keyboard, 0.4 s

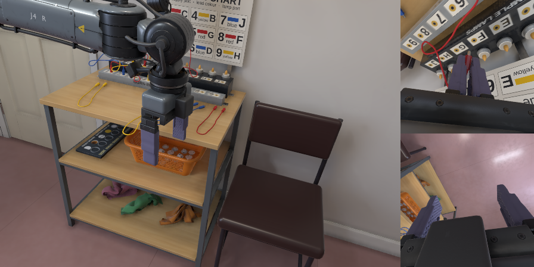R -38 331 488, 0 100 0, -45 0 -89, 94. L -79 365 1287, 33 91 25, -43 -10 90, 10. Base. Camera 564, 5 52 85, 100 -9 0

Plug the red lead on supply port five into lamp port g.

L> d75 f49 w22 i3 l18 x10
